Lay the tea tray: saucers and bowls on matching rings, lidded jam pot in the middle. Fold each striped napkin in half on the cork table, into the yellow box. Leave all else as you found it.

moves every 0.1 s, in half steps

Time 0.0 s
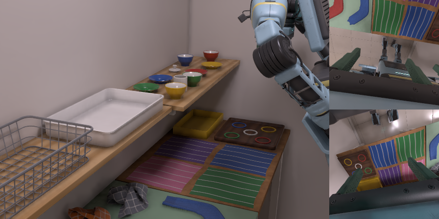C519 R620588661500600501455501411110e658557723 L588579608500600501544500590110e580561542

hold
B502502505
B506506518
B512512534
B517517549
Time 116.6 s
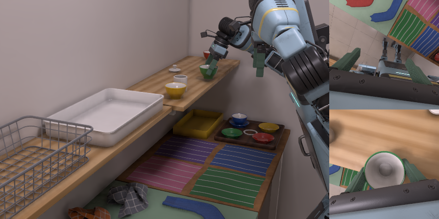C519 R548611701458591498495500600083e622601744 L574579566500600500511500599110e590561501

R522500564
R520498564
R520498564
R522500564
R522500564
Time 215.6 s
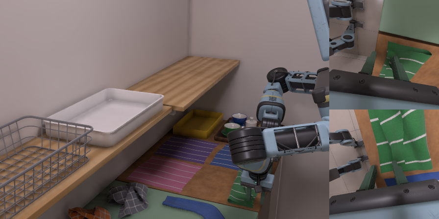C519 R602708635489598482408497539038e633624711 L588709589507597525408496539038e559618513

R498494502 L500494500
R498484500 L498484500
R496474500 L494474503
R490468503 L490468503
R483468508500500500508 L483468506500502498516
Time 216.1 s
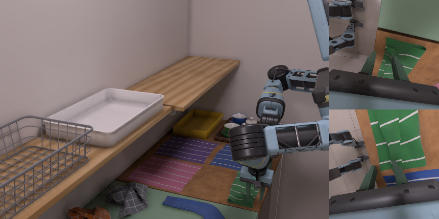C519 R601703635489598482408497540038e633621712 L587704589506597525408496539038e559615512

R466474514498500500500e502474504 L464474515
R450482520496500500510 L442480521498500496526
R441486526494500499500 L431484525
R437488526494500499506 L427486527500500496513e498486514
R441488526494500501500 L435488524e497490521
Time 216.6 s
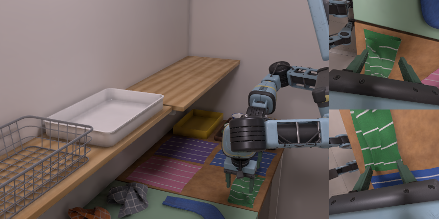C519 R588698641490597479408499540060e634617712 L571698595509597524408499540081e559610514

R450490520496500500500 L444490519500500498500
R469496514 L465496510
R485494506500500500500 L481496506
hold
hold
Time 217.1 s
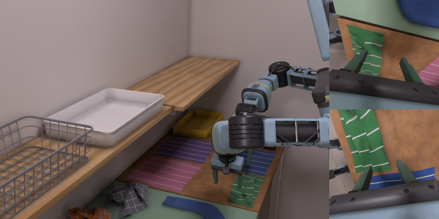C519 R581696644490597477408500539060e633617712 L563697598510597524408500540081e558609516

R500502500
L500500500
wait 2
L502500500
R500502500500500500496 L502502500500498500494
R498508500 L506508497500492500500
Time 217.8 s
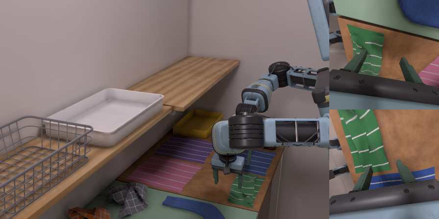C519 R581696644490597477408500539056e633617712 L563697598510597524408500539078e558609516

R496514500500500500495 L511514495500488500494
R496516500 L515516494500486500494
R496518500500500500495 L516518496500484500494
R496518502 L515518494500484500494
R496518502498500500495 L515518494500484500494
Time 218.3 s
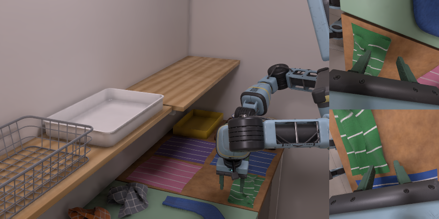C519 R580701645490597477408500540046e633620711 L567702596507597525404500526063e558611516

R496518500 L515518494500484500494
R496520500e495504495 L514520496500486500494
R498520500 L510522497500492500494
R498522500 L504522498500496500494
R500522500 L502520500500498500494
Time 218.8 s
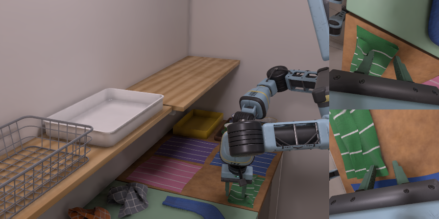C519 R579706645490597476408500539041e632623710 L570707595504597525401500516048e558615516

R500516500 L500518500500500500494e499504508
R500512500 L500514500500500500494
R500510500 L500508500500500500494
L500506500500500500494
R500502500
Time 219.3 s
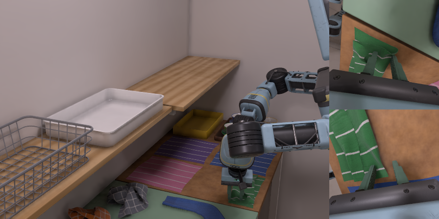C519 R579709645490597476408500539041e631624709 L570710595504597525401500516033e558616517

hold
hold
hold
R502504500500500500495 L498504500500500502495
L496504500
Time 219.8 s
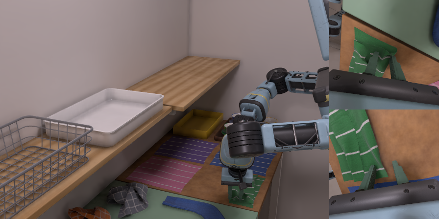C519 R579709645490597476408500539040e632624709 L570710595504597525401500516028e558616517

R502504500500500500494 L494504501500500500497
R502504500 L494504501500500500494
R502504500502500500496 L494504501
R504504500502500500494 L494504499500500500496
R504504500500500500495 L492504501
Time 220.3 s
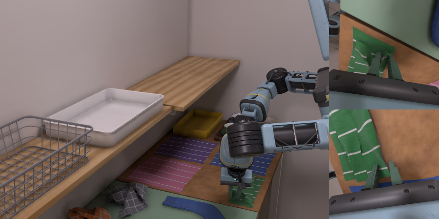C519 R580709645490597476408500539025e631624709 L569710596504597526401500516018e558616517

R502504500500500500493 L494504501498500500496
R502504500 L494504501
R502504500500500502495 L494504499500500500496
L494504499
R500504500500500500496 L494504499500500500497
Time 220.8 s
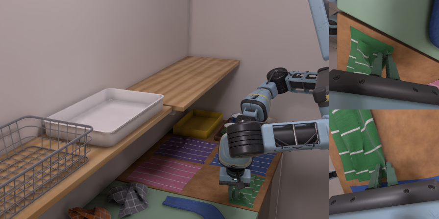C519 R581709644489597476408500539013e632624710 L568710596505597525401500516011e558616518

R502504500 L494504501
R502504500500500500497 L494504501500500500497
L494504499
R504504500500500500497 L494504499
hold
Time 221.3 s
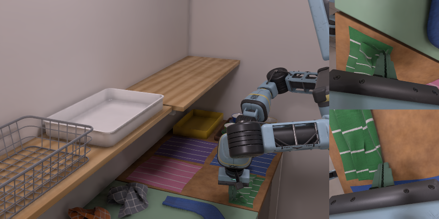C519 R581709644489596476408500539002e632624710 L567710596505597526401501516002e558616517

hold
R502504500500500498504 L496504499498500502504
hold
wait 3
R502502500 L496502499
R502500500 L496498499
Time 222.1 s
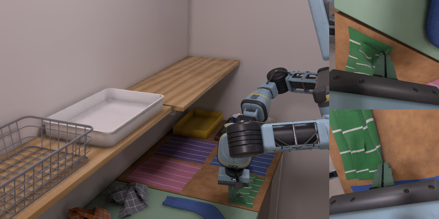C519 R581709644490596476408500539002e632624710 L567710596504597525401500517002e558616518

R502490500 L496488499
R502478500 L498478500
R498466500502502504500 L496468502502504504500
R496460502505502507500 L493462505503510506500
R494456503505500509500 L487456508503516510500
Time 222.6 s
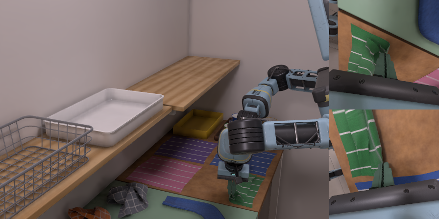C519 R581703644487597478408497540002e633620711 L566703596502597526402497520002e559612516

R492454503506498513500 L481454508504520514500e503466494
R492454503506500515500 L479454509504522516500e503464496
R490452503506500515500 L477454509504522516500
R485456506506500515500 L475456511504516516500
R477458509506500515500e502470500 L471458512506510515500
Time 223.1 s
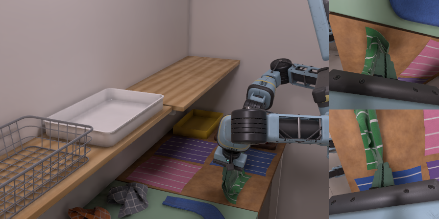C519 R578690645474595483410482539002e635613713 L560691599494595530409482537002e560604514

R471462512508500515500 L469462514506506515500
R468462514508500517500 L468462514506502517500
R466464514506500517500 L466462514506500517500
R466466514506500517500 L464466515508500517500
R462474517506500515500 L460474517508500517500
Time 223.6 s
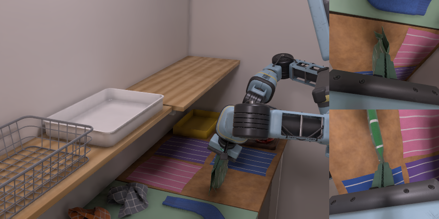C519 R570679649459591489414466537002e636608714 L551680603480591537414466538002e561600513

R458480517506500515500 L458480517506500515500e499494510
R454488520506500513500 L456488520506500513500e498496514
R454494520506500513500 L454494520506500513500e497502510
R454496518506500513500 L456496518506500513500e497504510
R462498515505500511500 L462498515505500511500
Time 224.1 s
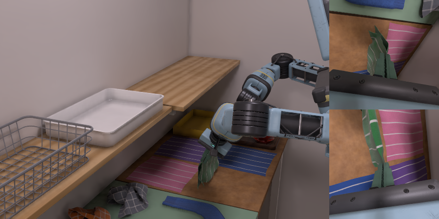C519 R557676654448585494419453535002e635607712 L539677608469585542419453535002e560599515

R477500511 L475500509
R489498505500500504500 L489496505
R496500502500500502500 L496498502500500502500
hold
hold
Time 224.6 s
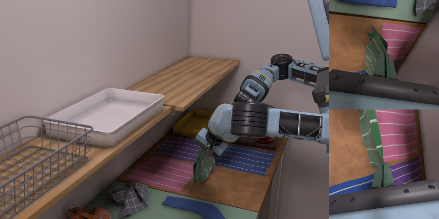C519 R554676656445584495421450534002e634608712 L535677610466584543421450535002e560600516

hold
hold
hold
hold
hold
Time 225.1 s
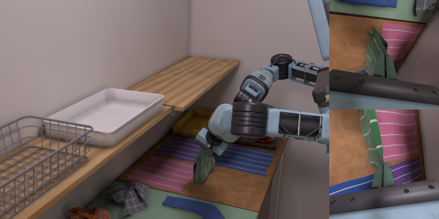C519 R554676656445584495421450534002e634608712 L535677610466584543421450535002e560600516

hold
hold
hold
hold
hold
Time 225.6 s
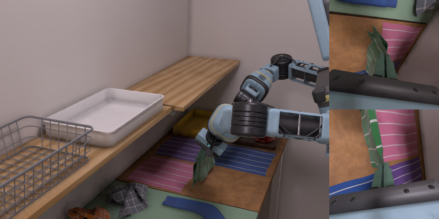C519 R554676656445584495421450534002e634608712 L535677610466584543421450535002e560600516

hold
R502502500 L502502500
R504506498 L504506500
R509516495 L510516497
R515526492 L517528492
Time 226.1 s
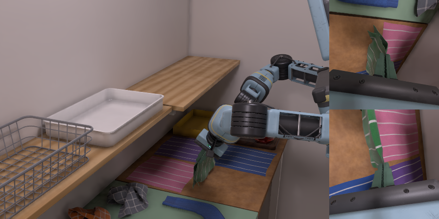C519 R555678655445584495421450534002e634609712 L536678609466584543421450535002e560601516

R523534491e498514498 L523534489
R527534489500500498500 L525534489500498498500
R529532486 L529534488
R531534488500500498500 L529534488500500498500
R531532488500500498500 L531532486
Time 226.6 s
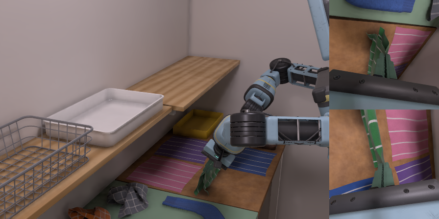C519 R562687652446584495420451534002e634614713 L544688606467584542420451534002e559607514

R532532486498500496500 L531532486500500498500
R532530486 L531532486498500496500
R533530488500500498500 L531530486e500514500
R532528486500500496500 L533528488498500496500
R534526486498500496500 L535528488
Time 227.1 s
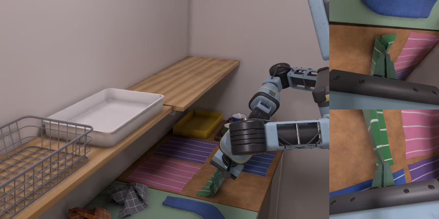C519 R571695648449586494419454535002e635620713 L552696602469586541418454535002e559612513

R536528485498500496500e500514500 L536528485500500496500
R534526486500500496500e498514498 L534526484500500496500
R530522484500500496500e500516498 L531524486498500496500
R527518489498500496500 L527520489498500496500
R519514494 L519514494
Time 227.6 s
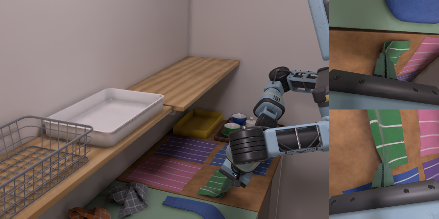C519 R580701644452587493417457536002e636624713 L561703599472587540417457536002e559618511

R510508497500500498514 L510506497500500500514
L502502498500500500500
hold
R500500500
R500500500500500500514 L500500502500500500514
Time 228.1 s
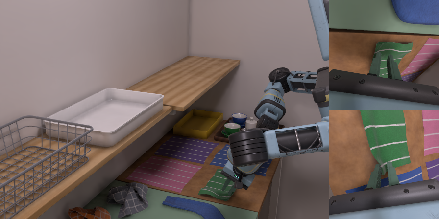C519 R581702644452588493417458536016e636625713 L562704598473588540417458536016e560619511

hold
L500500500
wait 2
L500498500
R502498500500500498503 L500498500500500498503
R504494501497500492500 L502494498497500492500
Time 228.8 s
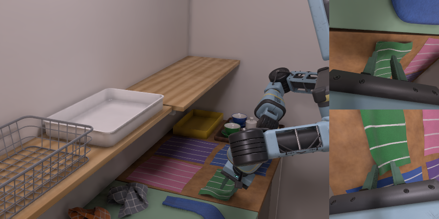C519 R581702644453588493417458536033e636625713 L562703598473588540416458536033e560619511

R504488501494500487504 L503490496494500487504
R504486501492500483500 L505486493492500483500e497462508
R506484501492500481503 L505484493491500479503
R506484503492500483500 L505484493492500481500
R506486501494500485500 L503488496494500485500
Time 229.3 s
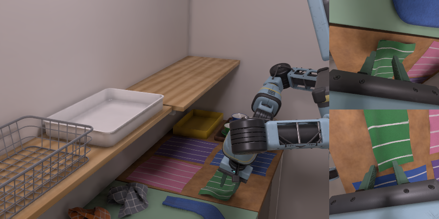C519 R583699644467593486411474539040e636619714 L563700596487593533411474538040e559610512

R504492500497500490500e498484498 L502492498497500490500
R500496500498500496500e498488498
L500498500500500498500
hold
L500500500
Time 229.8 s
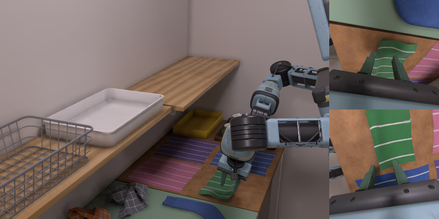C519 R583698644471594484410479539040e636617714 L564699596492594532410479538040e559609513

hold
L500500498
R500498500
Re498504502 L500498500e498498500
R500498500 L500498500e498502496
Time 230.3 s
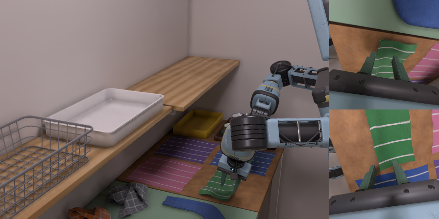C519 R583697644471594484410479539040e636617714 L563698596492594532410479538040e559608512

Re499514506 L500498500e495510495
Re499514508 Le497510494
Re497520508 Le495518493
Re497518508 Le497518490
R500498500e499520508 Le497520490
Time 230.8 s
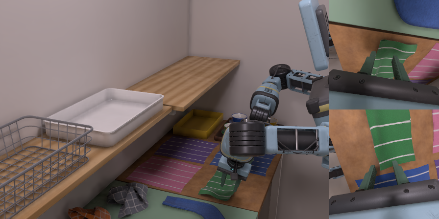C519 R583698644471594484410479539040e635622716 L564699596492594532410479538040e558613510

Re499520508 Le499518490
Re499522508 L500498500e499522492
Re499524506 Le499524490
Re501520506 Le501522492
Re499520504 Le501522494
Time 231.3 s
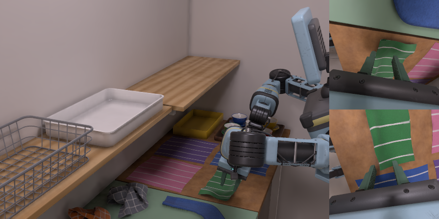C519 R583697644471594484410479539040e636628718 L563698596491594532410479538040e558618508

Re499524504 L502500500e501524494
R500500500e500522504 Le503520494
Re500520504 Le503522494
Re500520502 L502502500e501524494
Re500518502 Le501522496
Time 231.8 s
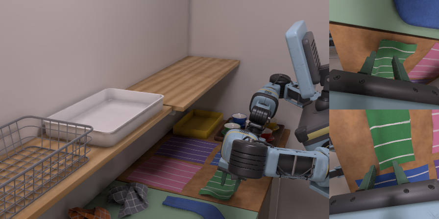C519 R583697644471594484410479539040e636634720 L564698596491594532410479538040e559625505

R500502500e500516502 Le501518496
Re498514502 Le502516498
Re498512500 Le502510498
R500502500 L500502500
Re498506500 Le500508500
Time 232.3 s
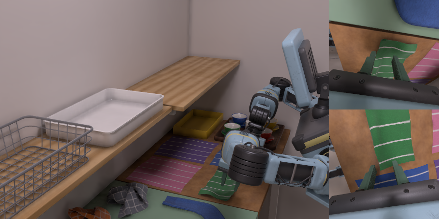C519 R583697644471594484410479539040e636637720 L564698596491594532410479538040e559628505

hold
hold
hold
hold
R500504500502500498500 L500504500500502498500
